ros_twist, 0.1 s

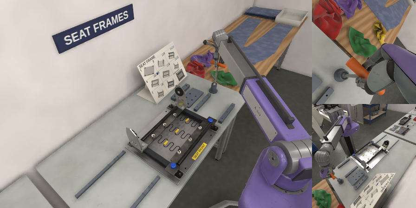R 614 -584 225, -8 26 -96, 6 -96 -27, 11, tips 15 33 122, 21 59 122, 4 59 123, -12 58 120, -28 57 108. Base. Camera 166 605 999, 47 -56 -68, -79 -61 -4

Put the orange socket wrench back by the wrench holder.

twist: {linear: {x: 0.005, y: -0.001, z: -0.074}, angular: {x: 0.00, y: 0.00, z: 0.00}}
gripper: {position: 0.000}
thumb: {thumb_x: 0.000, thumb_y: 0.000, thumb_z: 0.000}
index: {index_x: 0.000, index_y: 0.000, index_z: 0.000}
middle: {middle_x: 0.000, middle_y: 0.000, middle_z: 0.000}
ring: {ring_x: 0.000, ring_y: 0.000, ring_z: 0.000}
little: {little_x: 0.000, little_y: 0.000, little_z: 0.000}
cmd_vel: {linear: {x: 0.000, y: 0.000}, angular: {z: 0.00}}
